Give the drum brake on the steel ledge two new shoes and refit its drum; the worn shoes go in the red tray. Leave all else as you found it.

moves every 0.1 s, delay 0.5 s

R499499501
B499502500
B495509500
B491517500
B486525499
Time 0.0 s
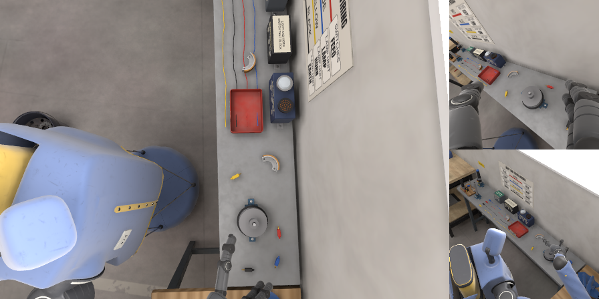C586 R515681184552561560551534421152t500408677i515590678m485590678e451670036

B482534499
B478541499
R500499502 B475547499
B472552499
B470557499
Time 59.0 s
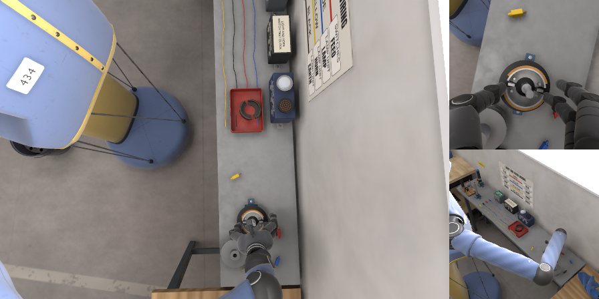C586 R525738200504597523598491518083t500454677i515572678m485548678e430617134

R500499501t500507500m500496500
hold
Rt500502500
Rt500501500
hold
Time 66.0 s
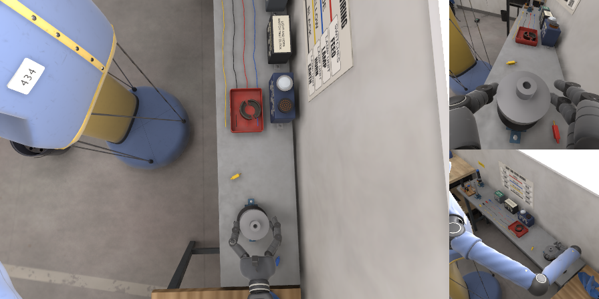C586 R525727201501560580599489508101t500440676i515568678m485559679e420628131

R499504501
R498504500501500500500
R499502501501500500500
R499501501
hold
hold
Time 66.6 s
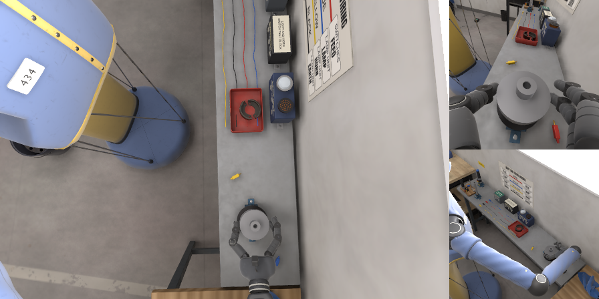C586 R525728201501560580599488508101t500440676i515568678m485559679e419629131

hold
R499504501
R499509501
R499512501
R499512501
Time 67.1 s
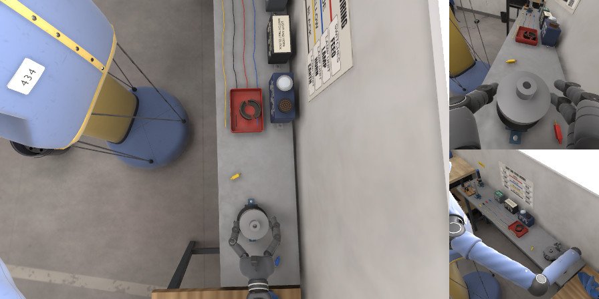C586 R525729201501559581599488508101t500441676i515568678m485559679e420630131

R499511502
R499508502
R499504501
hold
hold
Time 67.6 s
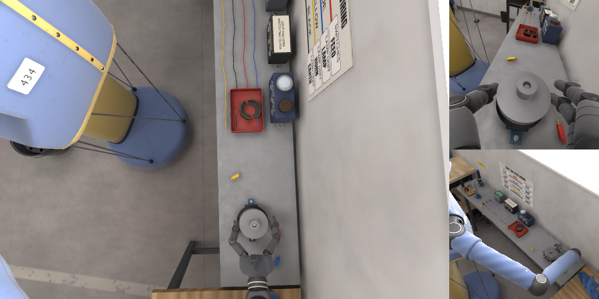C586 R525733200501559581599488508101t500441676i515568678m485559679e421632132

Rt500491500m500509500
Rt500489500m500512499
Rt500487499m500515498
R500499502t500491500m500510499
Rt500498501m500501500
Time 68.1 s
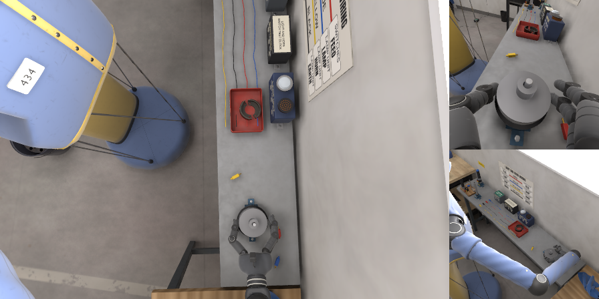C586 R525737201501559581599488508100t500441676i515568678m485559679e422634133

Rt500502501m500497500
Rm500495500
R499498501
hold
hold
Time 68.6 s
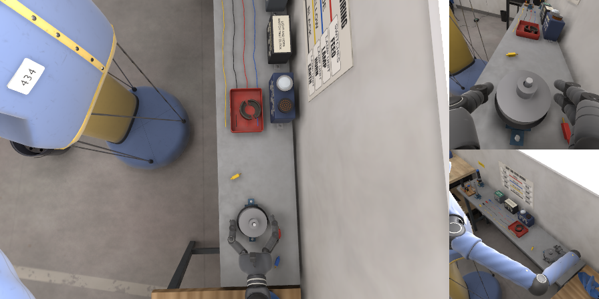C586 R525738201501559581599488508121t500427676i515568678m485573678e422634133

R500488501t500495500i500505500m500505500
R499475501t500491501i500514500m500513500
R498463501t500479500i500521500m500521500
R495456499t500484500e492478492
R487452493t500489500
R478454487t500495499i500502500
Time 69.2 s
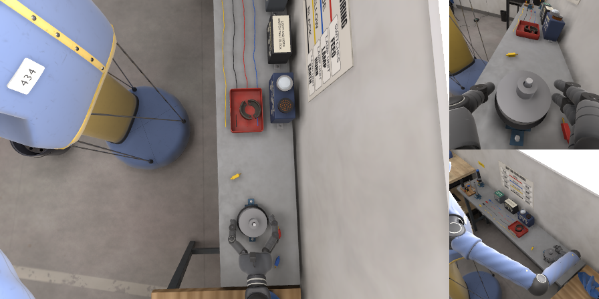C586 R525737201501559581599488508116t500430677i515568678m485569678e422634133

R468462481t500498500
R463469477
R463475478
R468479481
R476485486
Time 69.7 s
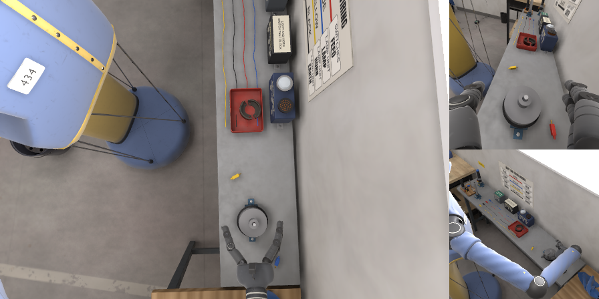C586 R521716198502559580599487507152t500409677i515590678m485590678e414625128

R484490492
R492495497
R497498500
hold
hold
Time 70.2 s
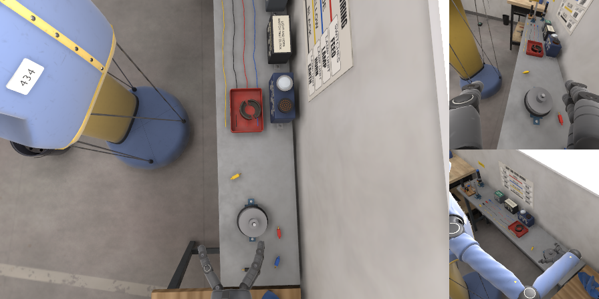C586 R503702187502559580599487507152t500408677i515590678m485590678e394616122

hold
hold
hold
hold
hold
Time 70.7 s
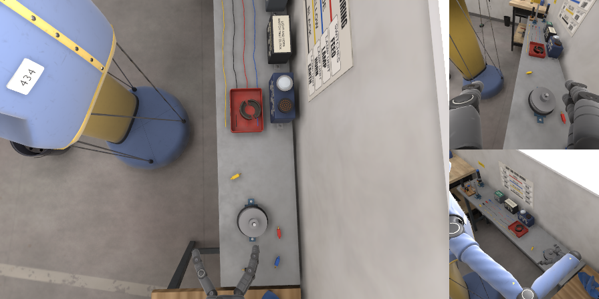C586 R500700185501559581599487507152t500408677i515590678m485590678e390615121

hold
hold
hold
hold
hold
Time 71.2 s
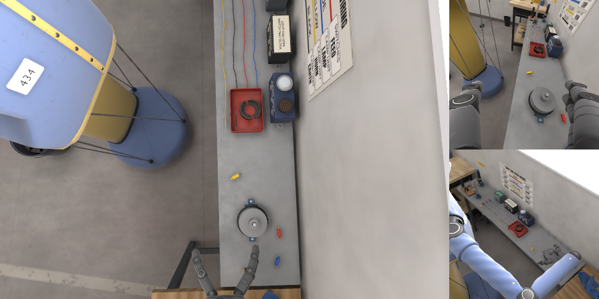C586 R500700185501559581599488508152t500408677i515590678m485590678e390615121

done
